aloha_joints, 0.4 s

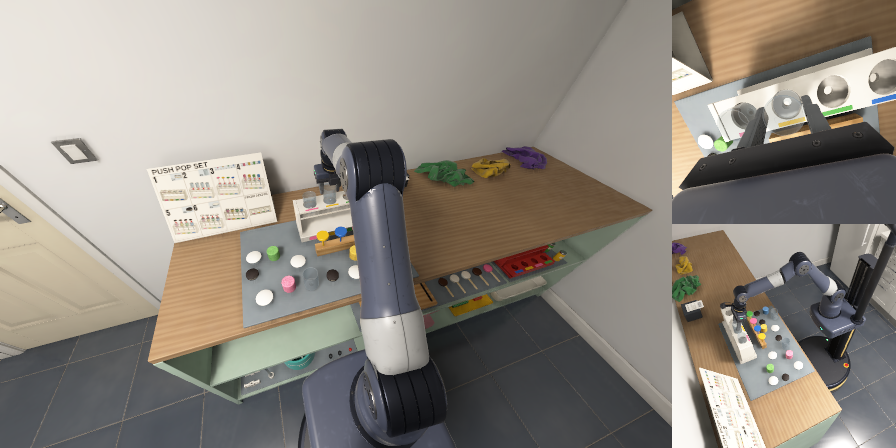R joints 5 50 52 2 62 -6, 700 -47 210, 27 0 -96, 1 -100 0, 51. Torso joints 576. Base. Head -17 46. Camera 19 130 743, 67 -20 -72, -28 -96 0
[0.083, 0.874, 0.915, 0.028, 1.083, -0.101, 0.46, 0.576, 0.000, 0.000, 0.000, -0.289, 0.797]

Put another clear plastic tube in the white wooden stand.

[0.083, 0.882, 0.932, 0.029, 1.058, -0.102, 0.43, 0.576, 0.000, 0.000, 0.000, -0.288, 0.797]
